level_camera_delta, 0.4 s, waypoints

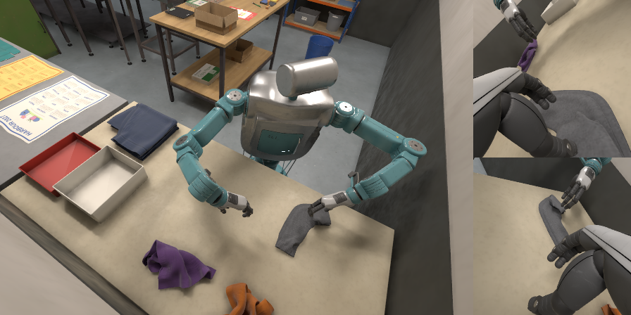R 48 767 345, 0 100 0, 100 0 -2, 59, tips 15 10 124, 21 84 125, 4 84 125. L 396 816 382, -16 99 -4, 96 16 24, 64, tips 15 -8 124, 21 -88 126, 4 -87 126. Base. Camera 1684, 6 79 61, 100 -7 0

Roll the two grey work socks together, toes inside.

R500500500500500500501t500500500i500499500m500500500 L538496510495509525493t500495500i500503500m500504500 B500500500
